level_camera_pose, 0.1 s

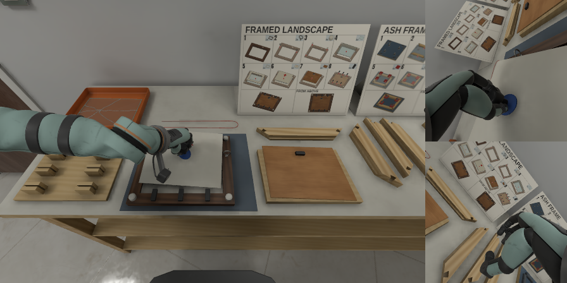R 499 290 283, 0 100 0, -9 0 100, 22, tips 13 15 91, 13 63 91, 6 36 62. L -85 417 311, -4 98 21, -66 13 -74, 5, tips 14 -30 104, 18 -50 105, 3 -45 104. Base. Head 0 41. Camera 1331, 0 77 63, 100 0 0
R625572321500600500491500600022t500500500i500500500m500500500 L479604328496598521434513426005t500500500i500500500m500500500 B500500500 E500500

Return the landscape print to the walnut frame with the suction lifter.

L479605328496598522434513426000t502488496i499511496m500501500
